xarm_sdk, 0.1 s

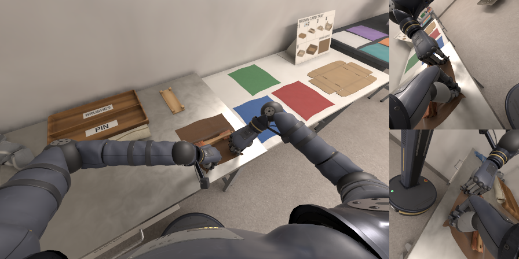R 391 -245 875, 0 0 -100, -34 94 0, 0, tips 13 41 125, 21 50 126, 3 49 126, -13 47 122, -28 49 109. L 346 -111 875, 0 -1 -100, -33 94 -1, 0, tips 12 -40 125, 22 -46 124, 2 -48 126, -12 -47 121, -28 -49 109. Base. Head -9 54. Camera 120 -11 1470, 58 -9 -81, -15 -99 0
right.set_servo_cartesian([391.2, -244.5, 875.2, 179.9, -0.1, -160.3])
right.set_gripper_position(0)
right.move_thumb(13.4, 40.7, 124.7)
right.move_index(21.3, 50.2, 125.6)
right.move_middle(3.0, 48.6, 125.6)
right.move_ring(-12.6, 46.7, 121.9)
right.move_little(-28.0, 49.1, 109.0)
left.set_servo_cartesian([346.2, -110.9, 875.4, -179.5, -0.1, -160.5])
left.set_gripper_position(0)
left.move_thumb(11.6, -39.9, 124.7)
left.move_index(22.2, -45.6, 124.1)
left.move_middle(2.0, -48.0, 125.7)
left.move_ring(-12.2, -47.0, 121.4)
left.move_little(-27.8, -48.7, 109.4)
base.move(0.0, 0.0, 0.0)
head.move(-8.7, 54.4)

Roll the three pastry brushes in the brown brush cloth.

right.set_servo_cartesian([392.1, -244.9, 872.1, 179.8, -0.2, -160.4])
right.move_thumb(18.6, 71.8, 109.2)
right.move_index(19.0, 31.3, 116.8)
right.move_middle(4.8, 38.9, 120.2)
right.move_ring(-12.6, 46.6, 121.9)
right.move_little(-27.8, 49.4, 109.2)
left.set_servo_cartesian([347.1, -109.5, 871.1, -179.8, -0.2, -160.3])
left.move_thumb(18.4, -71.8, 109.6)
left.move_index(18.7, -32.0, 117.2)
left.move_middle(4.8, -38.6, 121.2)
left.move_ring(-12.2, -47.2, 121.1)
left.move_little(-27.7, -48.6, 109.4)
